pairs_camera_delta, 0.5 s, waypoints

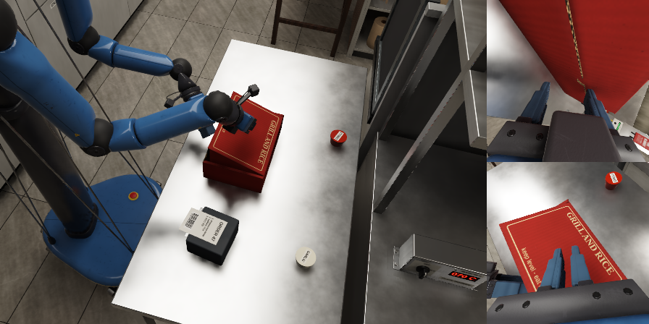R 15 -117 1184, 35 10 93, 77 54 -34, 15. L -117 -98 1296, 40 91 7, 35 -8 -93, 59. Base. Camera 1067, 6 -59 -81

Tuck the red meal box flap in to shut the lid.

R: position x=-51 y=-4 z=+21 rotation rx=+0.3 ry=-1.1 rz=-0.8 | L: position x=+0 y=+0 z=+0 | base forward=+0 left=+0 turn_left=+0.0
